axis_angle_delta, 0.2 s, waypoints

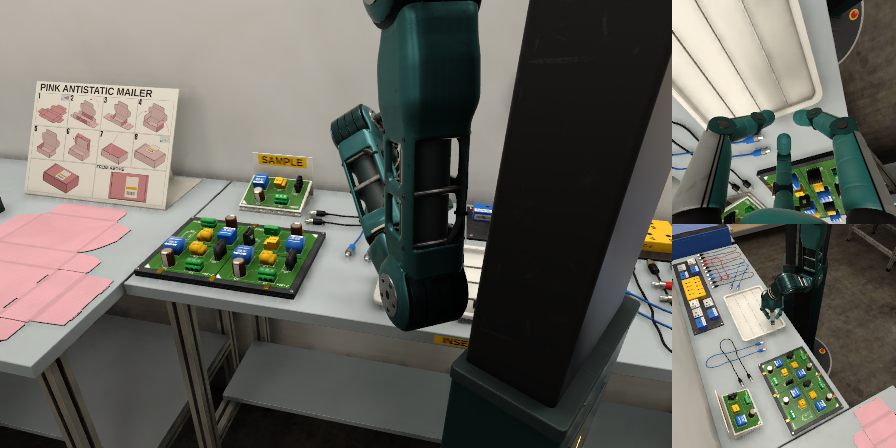R 205 -152 84, 2 -1 -100, 41 91 -1, 27, tips 0 -22 152, 19 11 152, -19 11 152. Base. Camera -211 431 534, 60 -64 -49, -73 -68 -1

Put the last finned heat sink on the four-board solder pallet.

position: -6.7 -2.3 -0.1; rotation: 0.03 0.06 -1.00 16.8; gripper: 2.7; thumb: 0.0 0.1 0.0; index: 0.0 0.0 0.0; middle: 0.0 0.0 0.0
base: 0.0 0.0 0.0
